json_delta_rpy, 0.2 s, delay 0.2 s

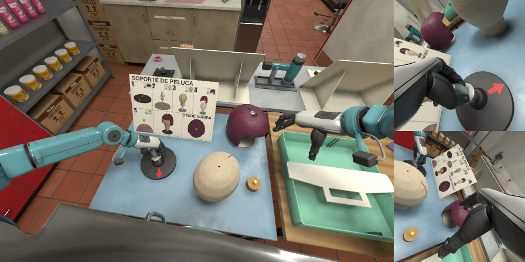R 400 -217 326, 0 0 -100, 71 70 0, 96, tips 15 -12 123, 21 106 124, 4 106 125. L 401 250 89, 0 1 -100, -53 85 1, 16, tips 15 -30 124, 21 -62 126, 3 -62 125. Base. Head 10 54. Camera 111 12 711, 58 10 -81, 17 -98 0

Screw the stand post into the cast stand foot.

{"left": {"position": {"x": 0.1, "y": 0.0, "z": 0.1}, "rotation": {"roll": 0.2, "pitch": 0.4, "yaw": -22.1}, "grip": 0.02, "thumb": {"thumb_x": -1.2, "thumb_y": 0.8, "thumb_z": 0.2}}}
